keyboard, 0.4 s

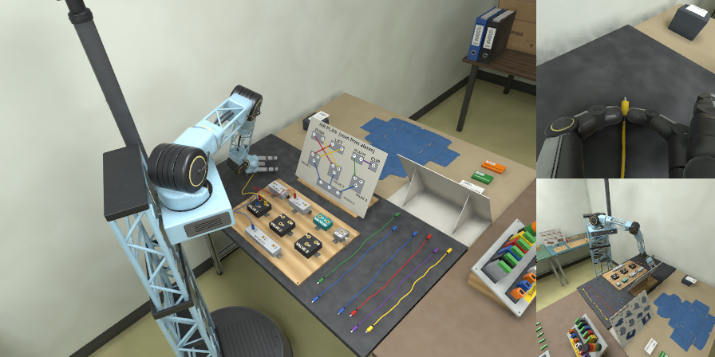R -217 1383 1714, 28 64 72, 96 -14 -25, 5, tips 0 -17 158, 30 118 163, 0 12 160, -30 122 159. Camera 1393, -7 66 75, 99 11 0

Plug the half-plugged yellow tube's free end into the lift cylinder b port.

> r9 x5 thumb 0 3 -1 index 0 -8 7 middle 0 -2 -2 ring 0 -6 4
